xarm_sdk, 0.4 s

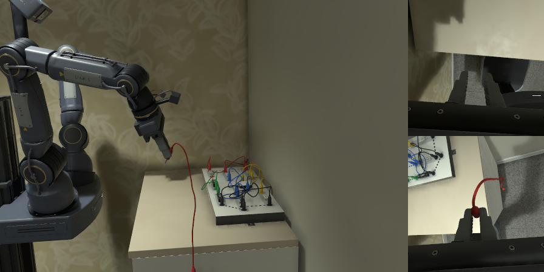R 443 -351 1117, 35 25 -90, -6 -95 -29, 10. L 342 322 1068, 1 0 -100, 0 -100 0, 25. Base. Camera 462 -1405 1371, 8 98 -20, 100 -9 -3
right.set_servo_cartesian([443.3, -350.8, 1116.6, -162.0, -18.6, -9.6])
right.set_gripper_position(80)
left.set_servo_cartesian([342.4, 321.6, 1068.4, 180.0, -0.7, -0.2])
left.set_gripper_position(190)
base.move(0.0, 0.0, 0.0)

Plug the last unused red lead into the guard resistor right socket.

right.set_servo_cartesian([430.5, -365.2, 1168.2, -168.9, -30.8, 4.1])
right.set_gripper_position(0)
left.set_servo_cartesian([342.2, 321.5, 1068.5, 180.0, -0.7, -0.2])
